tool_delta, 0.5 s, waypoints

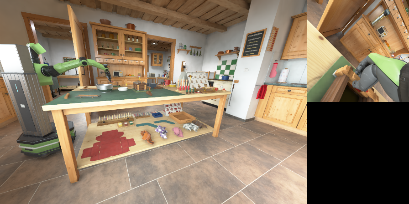R -704 144 1702, 28 96 10, -38 1 93, 15, tips 15 30 124, 23 60 125, 6 60 124, -10 43 56. Base. Camera 988, 1 27 96, 100 -2 0

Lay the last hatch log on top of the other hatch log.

R498501501504500497485t502519494i499490496m499492497r500500500 B500500500
